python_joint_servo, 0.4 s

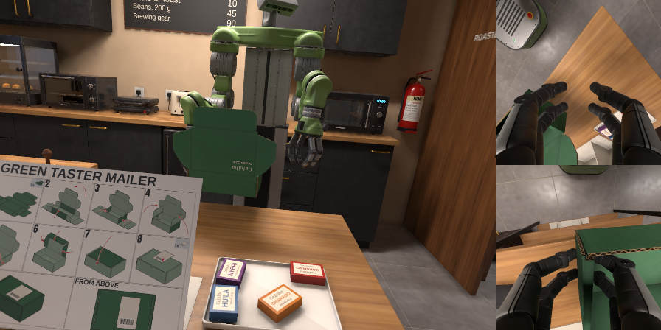R joints -1 -6 73 38 49 -122 -45, 563 -157 887, 10 12 -99, 0 99 12, 3, tips 18 -7 142, 18 12 143, -18 13 143, -18 -6 144. L joints 4 1 76 40 62 -145 -80, 573 213 984, 11 -6 -99, 71 70 3, 33, tips 19 25 146, 18 -25 147, -18 -24 147, -18 24 146. Torso joints 711. Base. Camera 1571 175 1243, -95 -14 -28, -17 98 8
right.servo_j([-0.026, -0.111, 1.275, 0.658, 0.847, -2.123, -0.788])
right.gripper.move(0.003)
right.move_thumb(0.018, -0.007, 0.142)
right.move_index(0.018, 0.012, 0.143)
right.move_middle(-0.018, 0.013, 0.143)
right.move_ring(-0.018, -0.006, 0.144)
left.servo_j([0.071, 0.025, 1.325, 0.697, 1.080, -2.523, -1.397])
left.gripper.move(0.033)
left.move_thumb(0.019, 0.025, 0.146)
left.move_index(0.018, -0.025, 0.147)
left.move_middle(-0.018, -0.024, 0.147)
left.move_ring(-0.018, 0.024, 0.146)
torso.move(0.711)
base.move(0.000, 0.000, 0.000)

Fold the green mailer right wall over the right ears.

right.servo_j([-0.025, -0.111, 1.274, 0.658, 0.849, -2.121, -0.790])
right.gripper.move(0.000)
right.move_thumb(0.018, 0.015, 0.129)
right.move_index(0.018, -0.024, 0.118)
right.move_middle(-0.018, -0.026, 0.115)
right.move_ring(-0.018, 0.033, 0.113)
left.servo_j([0.071, 0.027, 1.323, 0.696, 1.079, -2.522, -1.399])
left.gripper.move(0.034)
left.move_thumb(0.019, 0.024, 0.147)
left.move_index(0.018, -0.025, 0.146)
left.move_middle(-0.018, -0.025, 0.147)
left.move_ring(-0.018, 0.025, 0.146)
base.move(-0.002, 0.068, -0.096)
